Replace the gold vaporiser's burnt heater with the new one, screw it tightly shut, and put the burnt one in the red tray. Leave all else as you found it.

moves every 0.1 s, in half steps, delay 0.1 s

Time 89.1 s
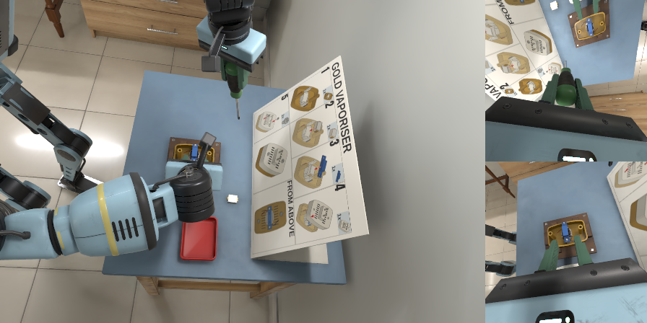C561 R501670338501571570600499499031e426624276 L517624357521597508417514555029e487586426

R500520549
R499532523
R501534504
R502524500
R500512500
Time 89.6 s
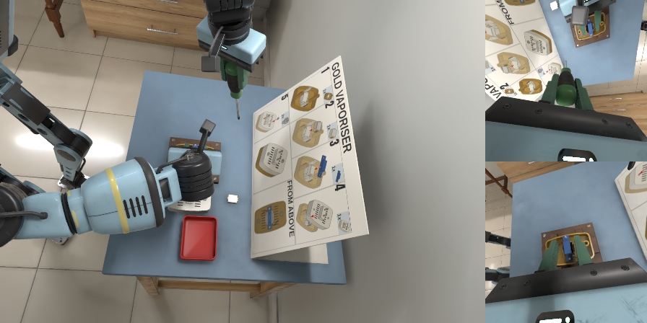C561 R501676347501571570600499499031e428627283 L517624357521597508417514555029e487586426

hold
hold
hold
R500500500500500502469
hold
R500498500
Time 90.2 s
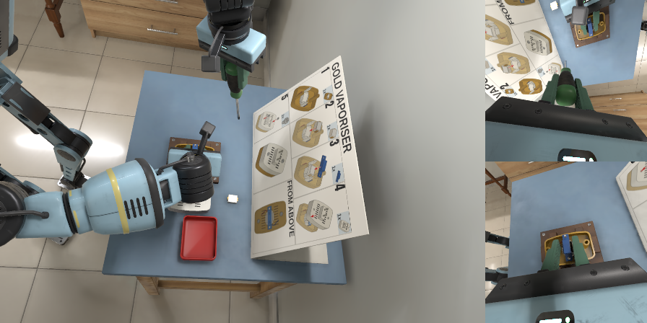C561 R501677347501571570600500499017e428628284 L517624357521597508417514555029e487586426

hold
hold
hold
R500490500
R500470500
R494456500
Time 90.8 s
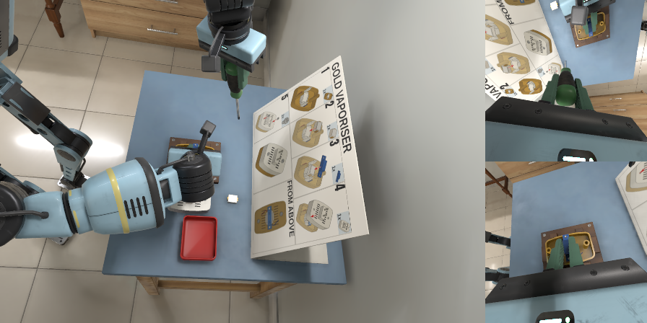C561 R501676347501571570600500499011e428627283 L517625357521597508417514555029e487586426

R483458498
R459472494
R426490492500500500500e460506421
R405504491
R399510490
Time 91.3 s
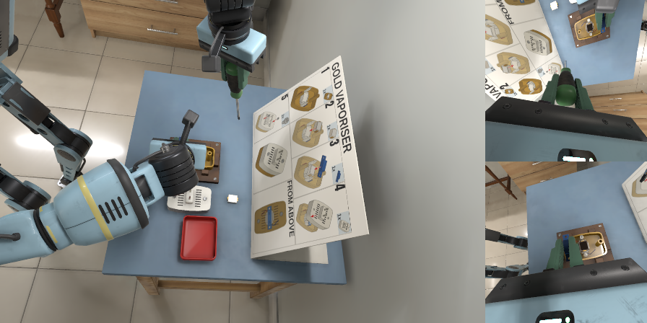C561 R489669346501572570600500498011e423626271 L517625357521597508417514555029e487586426

R414520493
R443540496
R473556499
R489566499
R498562499
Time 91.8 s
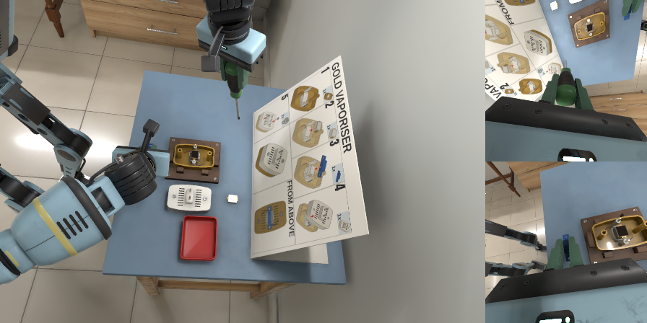C561 R473678344501571570600500499011e411631259 L517624357521597508417514555029e487586426

R500546500
R500528502
R500512500
hold
hold
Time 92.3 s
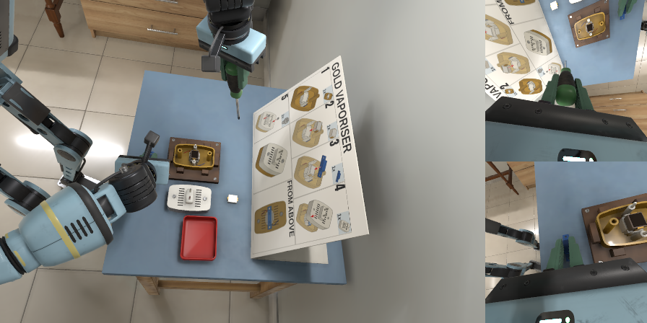C561 R473687344501571570600500499011e410636261 L517624357521597508417514555029e487586426

hold
R500500500500500500518
hold
hold
hold
R500492500
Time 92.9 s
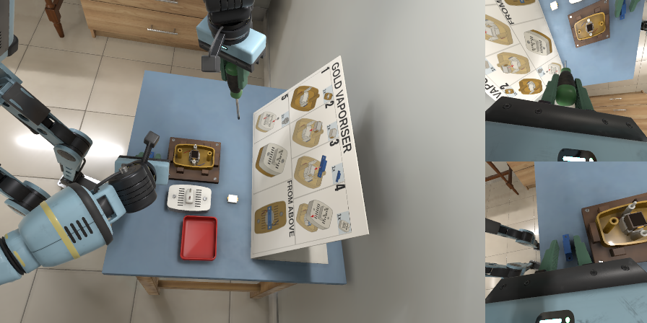C561 R473687344501571570600500499029e410636261 L517624357521597508417514555029e487586426

R500476500
R500454500
R500436500
R509432502
R526444504
